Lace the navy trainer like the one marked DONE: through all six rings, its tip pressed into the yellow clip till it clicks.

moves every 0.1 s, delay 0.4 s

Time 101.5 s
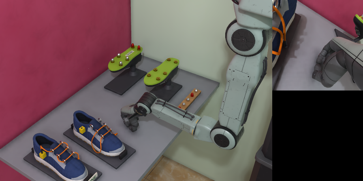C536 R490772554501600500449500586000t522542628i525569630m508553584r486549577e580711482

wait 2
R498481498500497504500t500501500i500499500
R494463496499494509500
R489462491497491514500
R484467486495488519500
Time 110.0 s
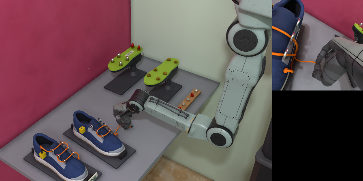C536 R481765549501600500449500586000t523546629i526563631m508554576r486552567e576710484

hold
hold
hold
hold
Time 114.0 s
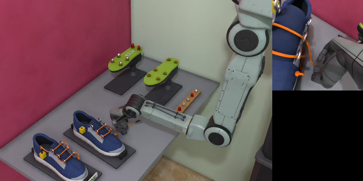C536 R478769547501600500449500586007t522538629i524574631m508553590r486549579e574710485

hold
hold
hold
hold
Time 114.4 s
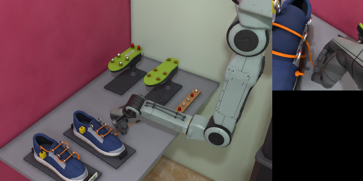C536 R478769547501600500449500586007t522538629i524574631m508553590r486549579e574710485

hold
hold
hold
hold
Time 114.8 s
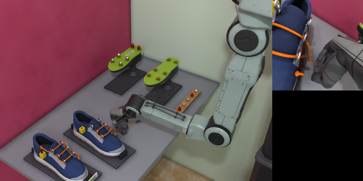C536 R478769547501600500449500586007t522538629i524574631m508553590r486549579e574710485

hold
hold
hold
hold
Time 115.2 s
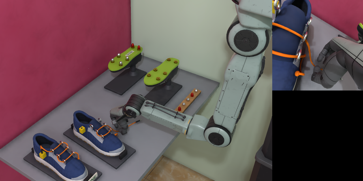C536 R478769547501600500449500586007t522538629i524574631m508553590r486549579e574710485

hold
hold
hold
hold
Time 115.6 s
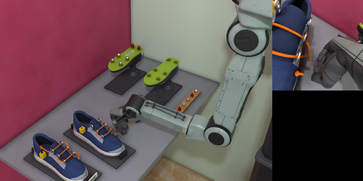C536 R478769547501600500449500586007t522538629i524574631m508553590r486549579e574710485

hold
hold
hold
hold
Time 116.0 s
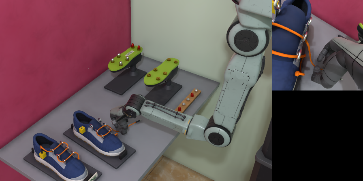C536 R478769547501600500449500586007t522538629i524574631m508553590r486549579e574710485

hold
hold
hold
hold
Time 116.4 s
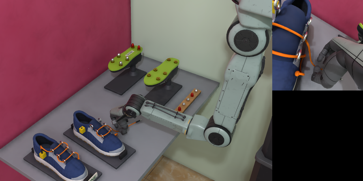C536 R478769547501600500449500586007t522538629i524574631m508553590r486549579e574710485

hold
hold
hold
hold
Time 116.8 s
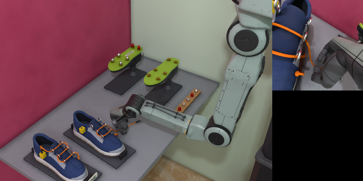C536 R478769547501600500449500586007t522538629i524574631m508553590r486549579e574710485

hold
hold
hold
hold
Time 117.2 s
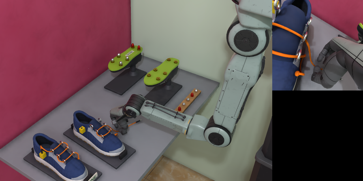C536 R478769547501600500449500586007t522538629i524574631m508553590r486549579e574710485

hold
hold
hold
hold
